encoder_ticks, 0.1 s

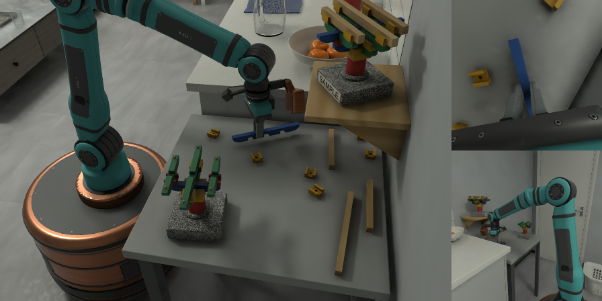R joints 12 4 108 0 67 -35, 664 -134 36, 0 0 -100, -38 92 0, 13. Base. Camera 762 -1138 805, -15 76 -64, 99 14 -7
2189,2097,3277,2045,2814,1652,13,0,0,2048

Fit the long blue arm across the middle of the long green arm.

2198,2085,3260,2045,2844,1645,0,0,0,2048
